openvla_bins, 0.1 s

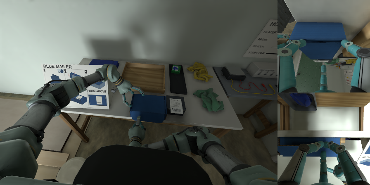R 1 187 725, 10 -36 93, -84 -53 -12, 13, tips 0 -8 146, 4 4 147, -26 14 146. L -25 31 763, 56 60 57, -32 -48 82, 105, tips 0 61 147, 53 -30 146, -52 -30 147. Base. Head 6 48. Camera 691, 0 -67 -74

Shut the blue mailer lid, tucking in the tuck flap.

128 127 129 133 128 128 0 128 128 128 128 128 128 128 128 128 128 128 128 128 128 128 205 128 128 128 128 128 128 128 128 128 128 128 128 128 128
